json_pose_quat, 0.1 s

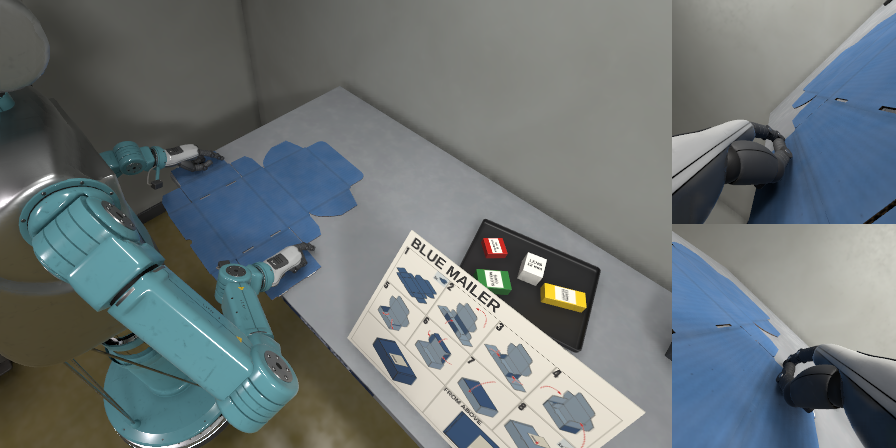R 392 -232 765, 38 0 -92, 92 -2 38, 0, tips 32 78 94, 29 110 121, 5 41 64. L 401 237 766, 38 -1 -92, -92 2 -38, 0, tips 33 -78 95, 29 -112 121, 5 -40 64. Base. Camera 98 -679 1622, 42 45 -79, 74 -68 1
{"right": {"position": [0.392, -0.232, 0.765], "rotation": [0.135, 0.701, 0.687, 0.139], "gripper": 0.000, "thumb": [0.032, 0.078, 0.094], "index": [0.029, 0.110, 0.121], "middle": [0.005, 0.041, 0.064]}, "left": {"position": [0.401, 0.237, 0.766], "rotation": [0.135, -0.686, 0.701, -0.142], "gripper": 0.000, "thumb": [0.033, -0.078, 0.095], "index": [0.029, -0.112, 0.121], "middle": [0.005, -0.040, 0.064]}, "base": [0.000, 0.000, 0.000]}

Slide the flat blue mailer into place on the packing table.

{"right": {"position": [0.383, -0.230, 0.762], "rotation": [0.134, 0.694, 0.694, 0.136], "thumb": [0.032, 0.075, 0.099], "index": [0.028, 0.109, 0.121], "middle": [0.005, 0.040, 0.064]}, "left": {"position": [0.381, 0.242, 0.764], "rotation": [0.137, -0.695, 0.693, -0.134], "thumb": [0.033, -0.078, 0.094], "index": [0.028, -0.107, 0.123]}}
